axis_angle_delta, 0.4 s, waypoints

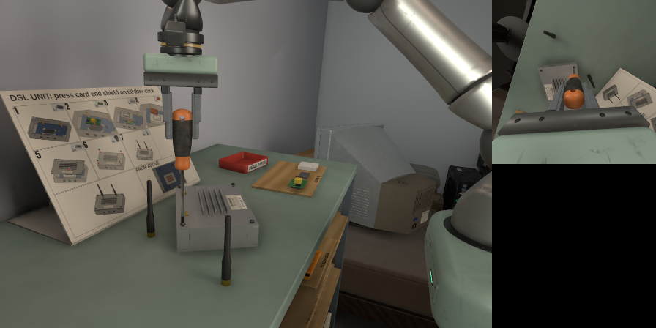R 548 202 218, 0 0 -100, 81 59 0, 31. Base. Camera 228 651 322, 39 -88 -28, -91 -42 4

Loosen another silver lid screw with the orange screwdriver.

position: 0.1 0.0 0.6; rotation: 0.00 -0.01 1.00 22.7; gripper: 2.2
base: 0.0 0.0 0.0
